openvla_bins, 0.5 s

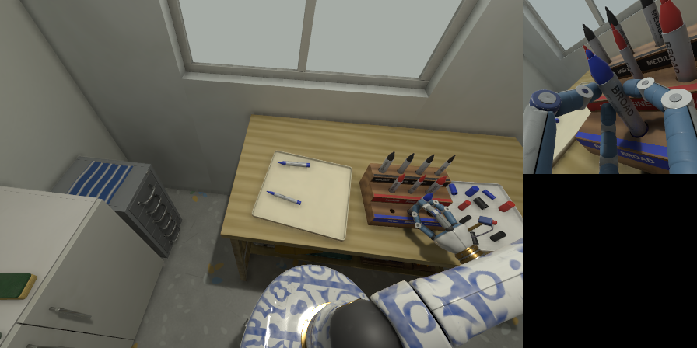R 491 96 725, -41 -74 53, 43 35 83, 23, tips 0 -18 146, 22 12 147, -14 6 145. Base. Camera 751, 0 -61 -79

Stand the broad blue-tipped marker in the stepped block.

128 134 136 128 128 128 15 128 128 128 128 128 128 128 128 128 128 128 128
